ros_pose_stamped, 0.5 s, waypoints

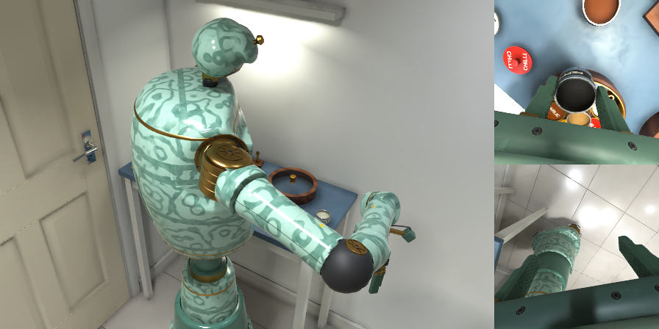R 386 -277 224, 0 0 -100, 0 -100 0, 110. L 61 500 108, -1 1 -100, 100 0 -1, 52. Base. Camera -61 -974 1051, 15 82 -55, 99 -17 3
right_pose: {position: {x: 0.3856, y: -0.2771, z: 0.2241}, orientation: {x: 1.000, y: 0.000, z: 0.000, w: 0.000}}
right_gripper: {position: 0.1100}
left_pose: {position: {x: 0.0612, y: 0.4997, z: 0.1077}, orientation: {x: -0.706, y: -0.708, z: -0.001, w: 0.006}}
left_gripper: {position: 0.0523}
base: {forward: 0.0000, left: 0.0000, turn_left: 0.000}

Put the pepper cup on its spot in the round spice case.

right_pose: {position: {x: 0.3857, y: -0.2772, z: 0.2238}, orientation: {x: 1.000, y: 0.000, z: 0.000, w: 0.000}}
left_pose: {position: {x: 0.1031, y: 0.4601, z: 0.1015}, orientation: {x: -0.776, y: -0.631, z: -0.002, w: 0.006}}
left_gripper: {position: 0.0424}
base: {forward: 0.0001, left: -0.0001, turn_left: 0.000}
